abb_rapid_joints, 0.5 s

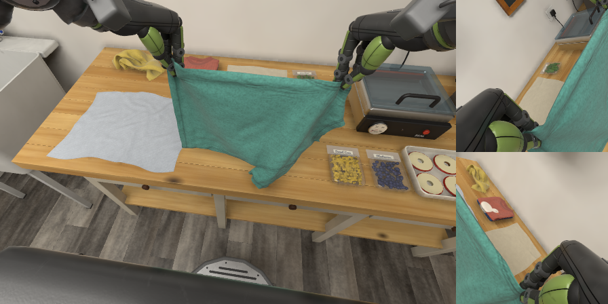R joints 94 55 -62 127 78 -84 47, 436 -146 1191, 11 4 -99, 90 42 12, 0, tips 15 41 125, 23 53 126, 8 52 126, -12 47 121, -28 49 109. L joints 100 62 -72 126 85 -72 36, 433 157 1182, 10 -8 -99, -84 53 -12, 0, tips 13 -46 125, 22 -51 126, 4 -51 127, -13 -47 122, -27 -49 109. Torso joints 471. Base. Head 8 56. Camera 105 10 1428, 55 8 -83, 14 -99 0
T_ROB_R: MoveAbsJ [94.4,54.6,-62.0,126.7,78.2,-84.0,46.6], vmax, fine, tool0;
T_ROB_R: g_MoveTo 0.0;
T_ROB_R: Set_thumb [15.5,41.2,125.2];
T_ROB_R: Set_index [22.6,52.7,126.4];
T_ROB_R: Set_middle [8.2,52.4,126.5];
T_ROB_R: Set_ring [-12.5,47.0,121.4];
T_ROB_R: Set_little [-28.0,48.9,109.4];
T_ROB_L: MoveAbsJ [100.3,61.9,-71.8,126.2,85.4,-71.7,36.3], vmax, fine, tool0;
T_ROB_L: g_MoveTo 0.0;
T_ROB_L: Set_thumb [13.2,-46.0,124.6];
T_ROB_L: Set_index [22.3,-50.7,125.8];
T_ROB_L: Set_middle [4.3,-50.9,126.9];
T_ROB_L: Set_ring [-12.5,-47.3,122.0];
T_ROB_L: Set_little [-27.5,-48.8,109.0];
Set_torso [470.7];
Set_base [0.0,0.0,0.0];
Set_head [8.1,55.9];

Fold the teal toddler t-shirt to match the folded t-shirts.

T_ROB_R: MoveAbsJ [88.5,54.7,-65.7,127.5,71.3,-81.6,49.0], vmax, fine, tool0;
T_ROB_R: Set_thumb [21.8,86.5,97.6];
T_ROB_R: Set_index [17.9,25.9,112.8];
T_ROB_R: Set_middle [4.8,37.9,118.5];
T_ROB_R: Set_ring [-12.4,47.8,121.8];
T_ROB_R: Set_little [-27.8,49.5,109.4];
T_ROB_L: MoveAbsJ [96.5,61.2,-77.9,127.0,77.2,-68.5,40.7], vmax, fine, tool0;
T_ROB_L: Set_thumb [21.5,-90.9,96.9];
T_ROB_L: Set_index [18.3,-24.6,111.3];
T_ROB_L: Set_middle [5.2,-34.3,117.3];
T_ROB_L: Set_ring [-12.5,-48.1,121.9];
T_ROB_L: Set_little [-27.1,-49.2,108.7];
Set_head [7.9,55.9];
